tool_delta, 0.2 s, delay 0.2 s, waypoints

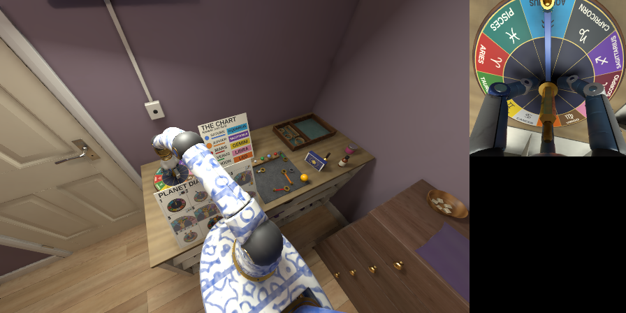R -354 765 527, -1 100 -1, 97 1 26, 37, tips 0 -26 146, 22 13 146, -24 14 146. Base. Camera 809, 0 76 65, 100 0 0

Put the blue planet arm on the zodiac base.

R500500487499500499506t500500500i504502502m497501501 B500500500
